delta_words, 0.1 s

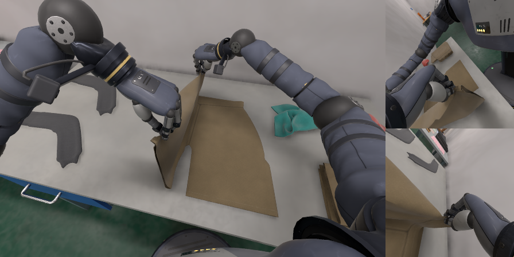R 32 390 602, -8 93 36, -85 -25 46, 0, tips 15 39 125, 22 53 126, 4 49 127, -12 47 122, -28 49 110. L -62 288 215, 3 100 -1, -97 3 23, 0, tips 14 -44 123, 22 -51 126, 5 -45 124, -12 -47 122, -28 -49 109. Base. Head -12 52. Camera 1356, 0 79 62, 100 0 0

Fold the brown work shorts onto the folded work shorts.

R right 19 near 4 tipleft 1t502524490i497485494m500491495r500500500l500500500 L right 31 near 8t508460475i496527485m501509493r500499500l500500500 B500500500 E500500
